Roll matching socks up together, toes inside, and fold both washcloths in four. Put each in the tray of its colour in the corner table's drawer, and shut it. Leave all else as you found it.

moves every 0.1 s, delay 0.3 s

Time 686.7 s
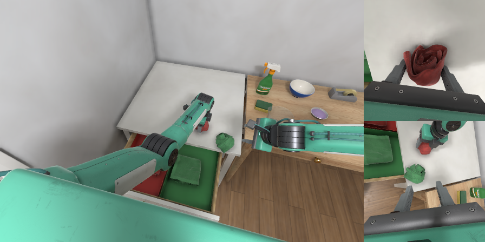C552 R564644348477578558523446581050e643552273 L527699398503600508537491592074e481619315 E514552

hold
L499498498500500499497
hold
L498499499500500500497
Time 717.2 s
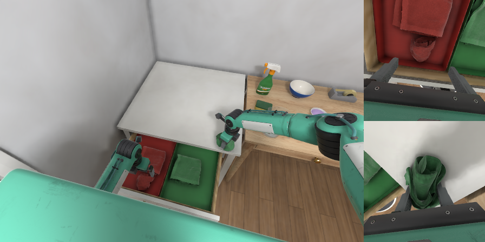C552 R559700368500600500569500573047e598587306 L449697330501600500596499472110e414651244 E514552

R500499498500500500497
hold
R500499499500500500497
hold
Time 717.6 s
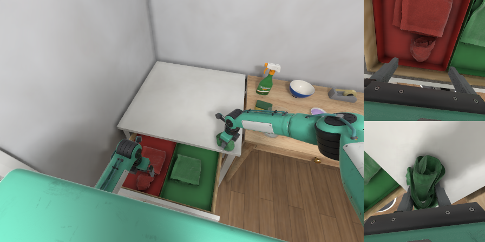C552 R559700368500600500569500573042e598587306 L449697330501600500596499472110e414651244 E514552

R500499499500500500497
hold
R500499499501500500497
Re498499502
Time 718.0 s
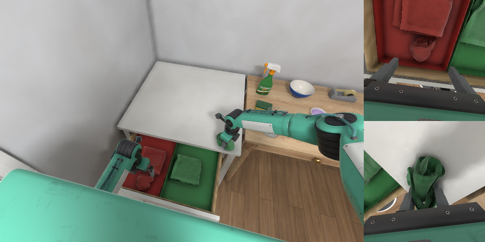C552 R559700368500600500569500573036e598587306 L449697330501600500596499472110e414651244 E514552

R501499499500500500497
R500499499
R500499499500500500497
hold
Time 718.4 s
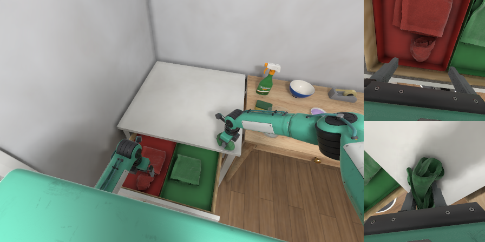C552 R559700368500600501569499572030e598586306 L449697330501600500596499472110e414651244 E514552

R500499498500500500497
hold
R500500499500500500497
hold
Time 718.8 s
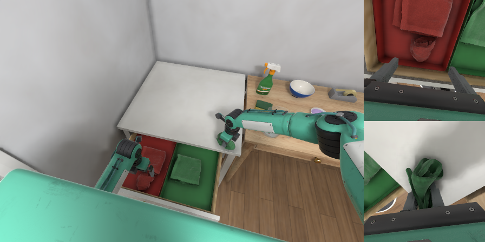C552 R559700368500600501569499572025e598586307 L449697330501600500596499472110e414651244 E514552

R500499499500500500497
hold
hold
hold
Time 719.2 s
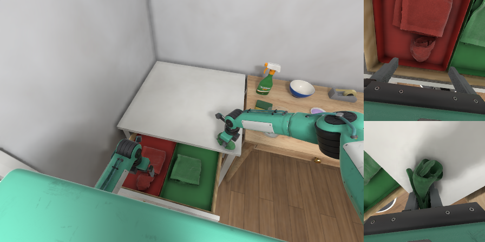C552 R559700368500600501569499572020e598586307 L449697330501600500596499472110e414651244 E514552

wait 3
R500495499
R500490499
R500483499500500501497
R500478499500501501496
R500472498e509480502
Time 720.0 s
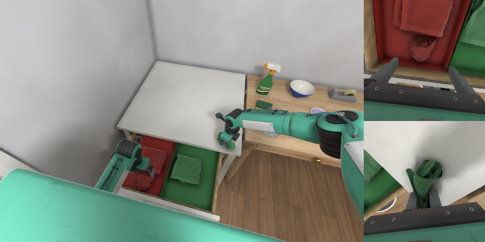C552 R559699368500600501569499572018e598586307 L449697330501600500596499472110e414651244 E514552

R498469497500501500500e508477503
R494472491499504500500
R489479483499508500500
R484488477500511500500
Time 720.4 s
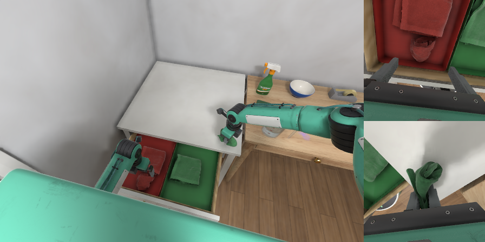C552 R558689368500600501570500572016e602579307 L449697330501600500596499472110e414651244 E514552

R482497473500512500500
R481502472500513500500e499497501
R480502473500514500500e497496502
R480502473500513500500e496499502
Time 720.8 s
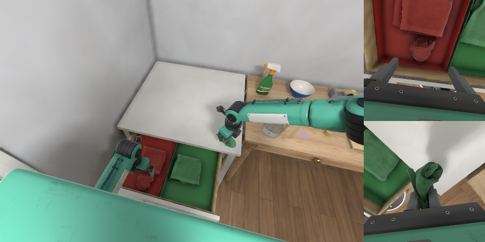C552 R553682361500600500578500563016e606572307 L449697330501600500596499472110e414651244 E514552

R480502472499513501500e499508499
R481503472499513501500e502515496
R481504472500514500500e501516496
R481506473500514500500e497511499
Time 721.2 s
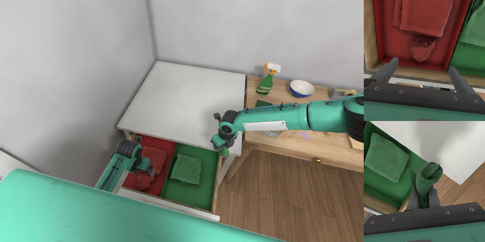C552 R545683349500600500589500546016e605570308 L449697330501600500596499472110e414651244 E514552

R481509474500514500500
R481512475500514500500
R481513476500514500500
R481513475500514501500
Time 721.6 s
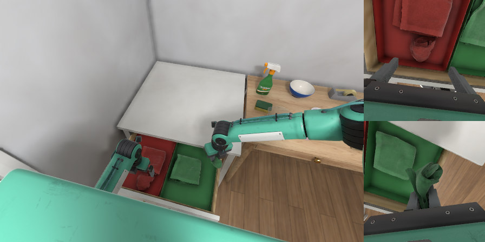C552 R536686338500600500596500528016e605575307 L449697330501600500596499472110e414651244 E514552

R482513476500514501500
R482513476500514500500e489517499
R481513476500514500500e488517499
R481514475500514500500e488519498
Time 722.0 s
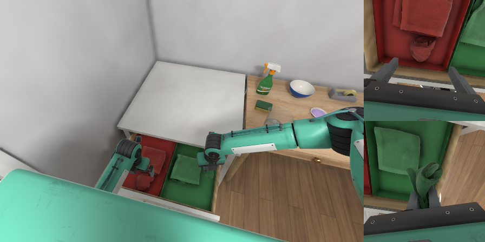C552 R528691328499600500600501507016e602582306 L449697330501600500596499472110e414651244 E514552

R482515475500514500500
R483516477500512500500
R485519480500510500500
R489524485500507500500
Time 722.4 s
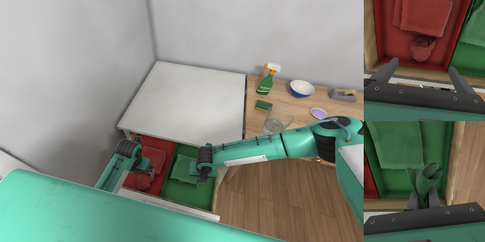C552 R520698319500600500599500486016e597590306 L449697330501600500596499472110e415651244 E514552

R492528489500504500500e487521493
R495531493e486519493
R497531496e487519492
R499528497e490517493
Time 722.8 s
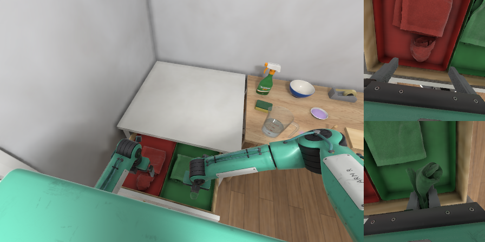C552 R514707311500600500596500474016e592600303 L449697330501600500596499472110e415651244 E514552

R500523498e492514494
R500516499e494510495
R500511500e496506496
hold
